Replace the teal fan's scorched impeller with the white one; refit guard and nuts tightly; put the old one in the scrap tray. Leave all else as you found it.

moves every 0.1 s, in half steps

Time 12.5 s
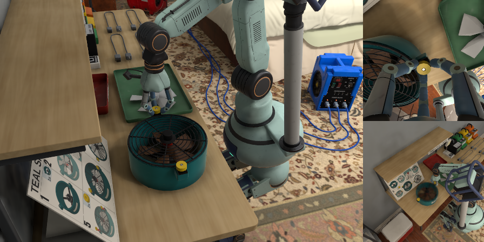C539 R483667473500600500568500574028t500480647i521512647m482510647e552577518

Rt500509496i487493495m511493495
Rt500517491i478487488m520488487
Rt500522489i475485485m526485483
Rt500515493i483490491m518489489
Ri484491492m517489490
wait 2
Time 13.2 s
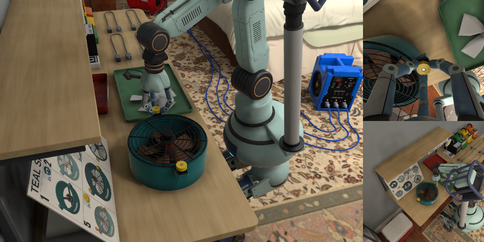C539 R483667473500600500568500574023t500481646i518510646m484510646e552577518

R500500500500480500500
R500500500500454500500
R500500500500424500500
R500500500499400498500
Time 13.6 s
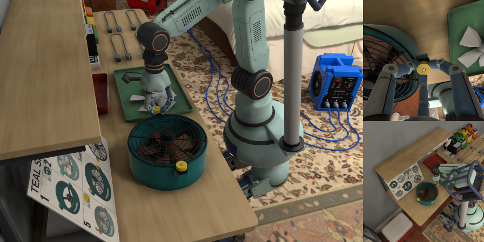C539 R483667473500600500540500592023t500481646i517511646m483509646e552577518

R500498500501388497500t500515493i483489491m519488489
R500500500502384499500t500517491i481488489m521487487
R500500500500384500500t500519490i478486487m524485485
R500498500499384498500t500520489i478486486m525485483
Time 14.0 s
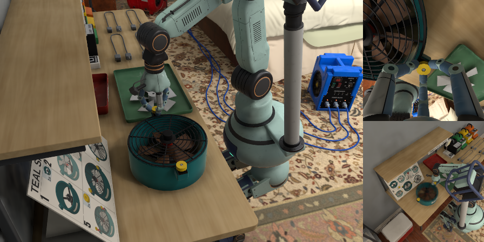C539 R483667473500600500457500590023t500481646i517510645m483509646e552577518

R500498500499386498500
R500500500500384500500
R500498500500384500500
R498498501502384499500
